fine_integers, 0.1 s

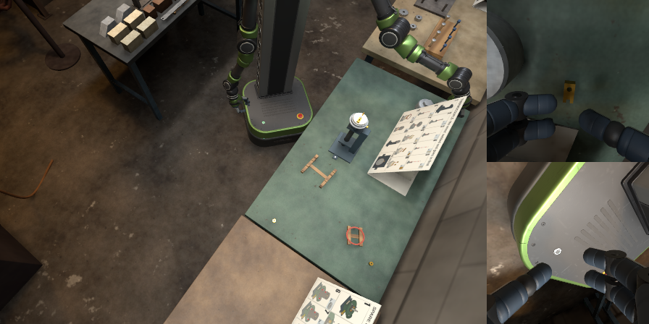R 100 -253 409, -4 54 -84, -72 57 40, 29, tips 0 -24 145, 12 23 147, -12 23 146. L 600 663 783, 8 -7 -99, 60 80 -1, 18, tips 0 18 129, 12 -17 130, -12 -17 130. Base. Camera 1198 -442 2042, -40 6 -92, 18 98 -2
10007,-25323,40885,-11380,26159,7866,2937,0,-2384,14484,1152,2271,14651,-1151,2254,14630,60042,66281,78290,9562,28880,-667,1798,0,1775,12913,1152,-1732,13042,-1152,-1734,13035,0,0,0

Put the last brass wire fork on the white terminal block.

9953,-25282,40292,-11373,26164,7860,2889,0,-2388,14480,1151,2278,14647,-1151,2261,14625,60109,66267,77626,9562,28876,-668,1806,0,1782,12896,1151,-1688,13084,-1151,-1690,13077,-6,14,1
